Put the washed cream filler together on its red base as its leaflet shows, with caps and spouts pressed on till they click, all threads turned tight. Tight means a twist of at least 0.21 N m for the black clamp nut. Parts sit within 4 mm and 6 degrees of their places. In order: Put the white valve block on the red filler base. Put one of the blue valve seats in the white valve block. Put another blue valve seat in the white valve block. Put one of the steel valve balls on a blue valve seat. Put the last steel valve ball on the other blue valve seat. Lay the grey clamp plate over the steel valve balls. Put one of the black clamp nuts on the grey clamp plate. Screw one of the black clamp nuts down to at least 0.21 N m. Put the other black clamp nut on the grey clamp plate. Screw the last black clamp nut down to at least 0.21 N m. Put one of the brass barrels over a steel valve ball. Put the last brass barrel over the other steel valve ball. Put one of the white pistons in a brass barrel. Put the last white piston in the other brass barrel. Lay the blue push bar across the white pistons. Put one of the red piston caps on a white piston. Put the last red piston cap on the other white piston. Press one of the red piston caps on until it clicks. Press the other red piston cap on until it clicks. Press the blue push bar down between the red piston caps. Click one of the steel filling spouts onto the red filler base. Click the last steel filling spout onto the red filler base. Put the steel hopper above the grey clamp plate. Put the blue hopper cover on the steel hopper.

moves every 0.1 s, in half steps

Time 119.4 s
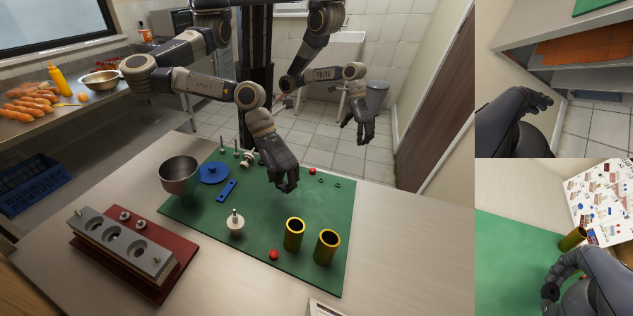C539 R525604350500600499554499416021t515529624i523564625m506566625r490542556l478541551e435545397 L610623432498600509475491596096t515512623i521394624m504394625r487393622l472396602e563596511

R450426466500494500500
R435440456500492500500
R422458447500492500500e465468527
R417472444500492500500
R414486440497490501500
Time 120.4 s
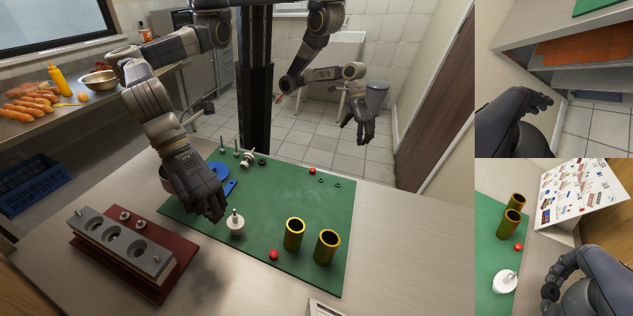C539 R479590318500600498567499426021t515529624i523564625m506566625r490542556l478541551e424540406 L610623432498600509475491596096t515512623i521394624m504394625r487393622l472396602e563596510

R411502438497490501500e524512477
R411504441499490502500e532506470
R417504444499490502500e542496459
R427506450497492501500
R452514467
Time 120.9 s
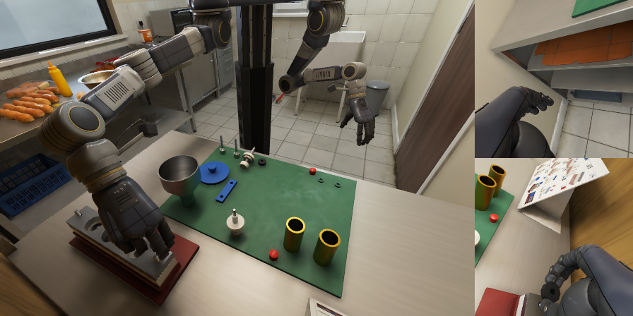C539 R459592304501600498573498432021t515529624i523564625m506566625r490542556l478541551e434541398 L610623432498600509475491596096t515512623i521394624m504394625r487393622l472396602e563596511

R474518486498498504500
R490512497
hold
hold
R500498504500500500500
hold
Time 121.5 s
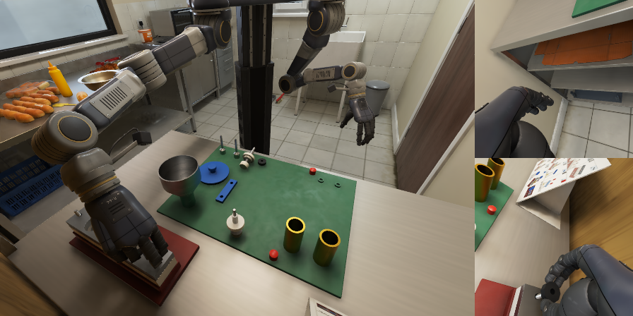C539 R455595301499600497574498432021t515529624i523564625m506566625r490542556l478541551e437542395 L610623432498600509475491596096t515512623i521394624m504394625r487393622l472396602e563596511

hold
R501502503
R501508503497500501500
R501512503
R501510503497500501500
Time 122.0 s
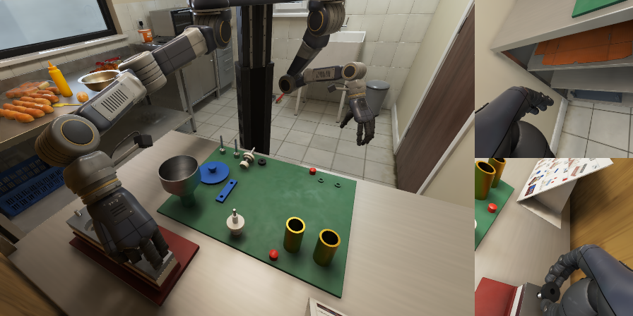C539 R455596302499600496574498433021t515529624i523564625m506566625r490542556l478541551e437543396 L610623432498600509475491596096t515512623i521394624m504394625r487393622l472396602e563596511

R501508503
R501506503i500495499m499493497r499501500
hold
hold
hold
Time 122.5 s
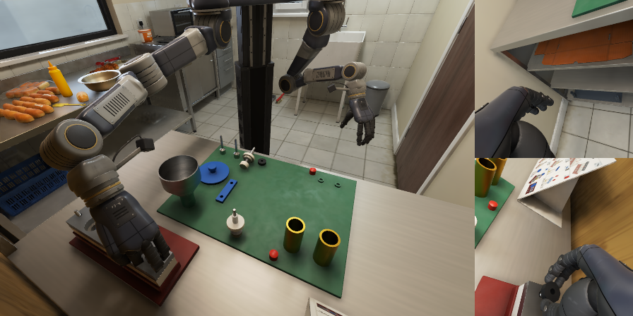C539 R455598302499600495574497433021t515529624i524564625m506566625r490543556l478542551e437544396 L610623432498600509475491596096t515512623i521394624m504394625r487393622l472396602e563596511

R501504503
R501508503
R501510503
R501508503
R501504503
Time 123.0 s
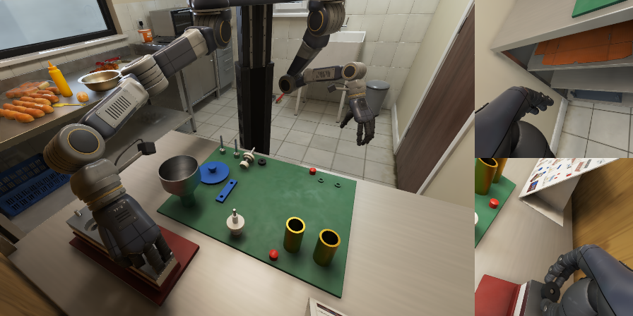C539 R455601302499600495574497433021t515529624i524564625m505566625r489543556l478542551e438545396 L610623432498600509475491596096t515512623i521394624m504394625r487393622l472396602e563596511

hold
hold
R500498500505528498500t501514497i498493498m500491497
R498496499508556498500t501515496
R498496499505566498500i498492498e463486528
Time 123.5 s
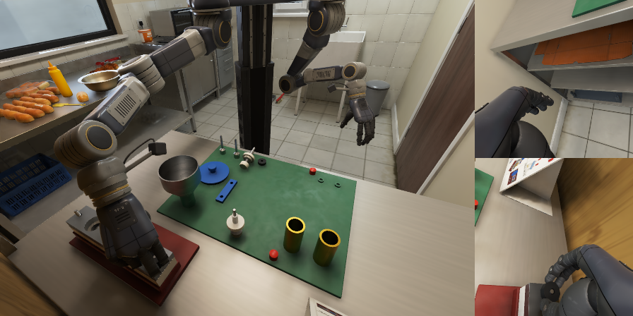C539 R455601301500600499559499419021t516529624i524564625m506566625r489543556l478542551e434545398 L610623432498600509475491596096t515512623i521394624m504394625r487393622l472396602e563596511

R497496501501566498500
R499496502500564500500
R499496502500562500500
R499496502500562500500e500456491
R499496502500564500500
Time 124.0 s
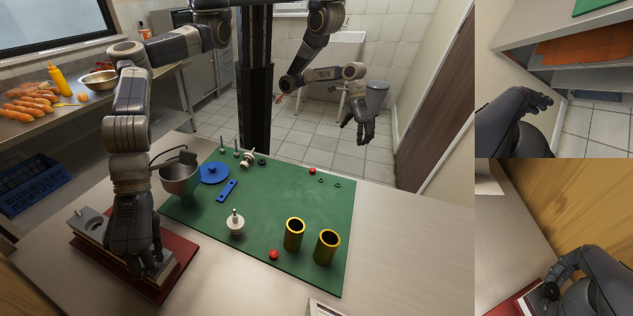C539 R455601301500600500497500400021t516529624i524564625m506565625r489543556l478542551e429537401 L610623432498600509475491596096t515512623i521394624m504394625r487393622l472396602e563596511

R499496502500572500500t499515496
R499496502500580500500
R499496502500594500500
R499496502500604500500e580494448
R501496503499600502500
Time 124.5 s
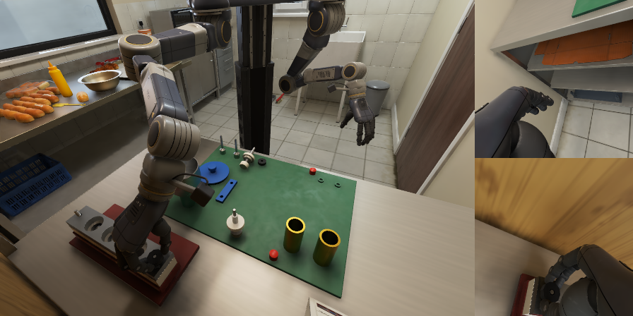C539 R455601301500600500424500435021t515528624i523563625m506565625r489543556l478542551e442532391 L610623432498600509475491596096t515512623i521394624m504394625r487393622l472396602e563596511

R501496503499592502500
R500496504500568500500t500508498i500497499m500496499
R501496507500532500500t501500500i500501500m500499500
R501496507500508500500t501499500i500502500m500501500
Rt500497500i500503500m500502500
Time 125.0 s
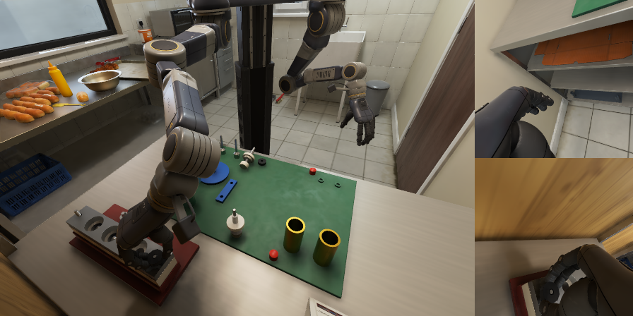C539 R455601301500600500405500470024t516527625i524565626m506566625r489543556l478542551e457535384 L610623432498600509475491596096t515512623i521394624m504394625r487393622l472396602e563596511

R501498503500500500500t500497500i500503500m500504500
Rt500497500i500503500
Ri500503500m500501500
Rr500500503l500499501
Rm501500500r500498506l501498505
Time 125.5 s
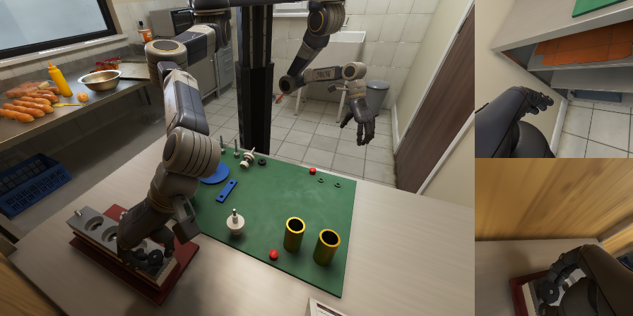C539 R455601301500600500405500470031t515523625i524570626m506569625r489543557l478541551e458535384 L610623432498600509475491596096t515512623i521394624m504394625r487393622l472396602e563596510

Rr501496505l501499504
R501498503500480500500m500501500r500498505l501499506e475490509
R501498503500444500500r500499504
R498496504500420500500r500501503l500499504
R497498505500404500500r500500502l500500502e406486547
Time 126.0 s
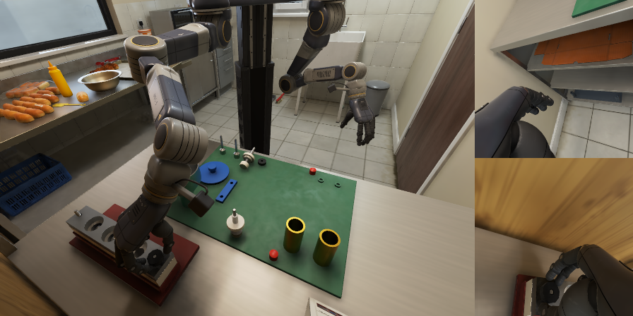C539 R455601301500600500427500432032t515523625i524570626m506570625r490540565l479539559e446533389 L610623432498600509475491596096t515512623i521394624m504394625r487393622l472396602e563596511

R500498504500398500500
R501498503498404499500
R502496501498414499500
R501498503498426499500e471524525
R501498503498434499500 Le501500498
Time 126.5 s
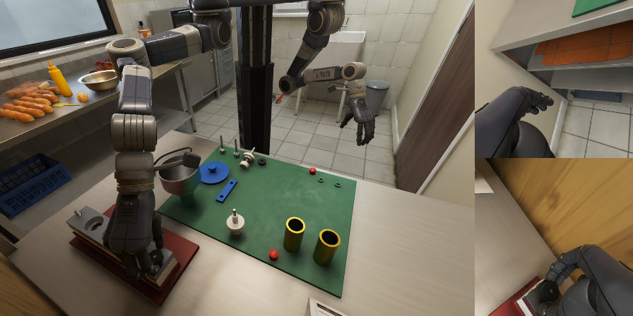C539 R455601301500600500499500400032t515523625i524570626m506570625r490540566l478539559e429535400 L610623432498600509475491596096t515512623i521394624m504394625r487393622l472396602e563596510

R499498502500438500500
R499498502500438500500
R501500503500436500500
R501498503499436502500t500505500i500495500m500496500
R501498503499438502500t500506500i500494500m500495500
